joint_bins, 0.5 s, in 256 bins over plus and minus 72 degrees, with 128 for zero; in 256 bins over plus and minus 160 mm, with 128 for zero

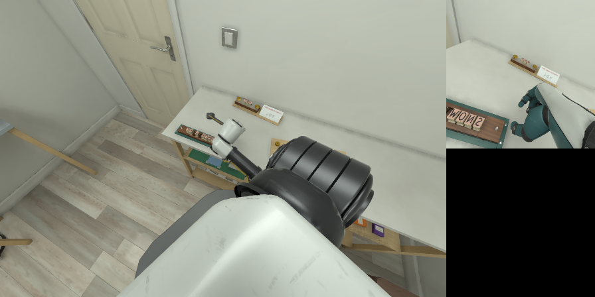R joints -12 18 119 -18 -86 85, 359 -385 98, 25 6 -97, 26 -97 0, 20, tips 15 22 124, 15 72 126, 7 43 74, -10 40 66, -21 39 60. Torso joints 420. Base. Head -43 58. Camera 45 -52 708, 38 -35 -85, -68 -73 0

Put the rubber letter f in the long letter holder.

129 127 127 128 128 127 52 128 128 128 128 128 128 128 128 128 128 128 128 128 128 128 128 74 128 101 128 128
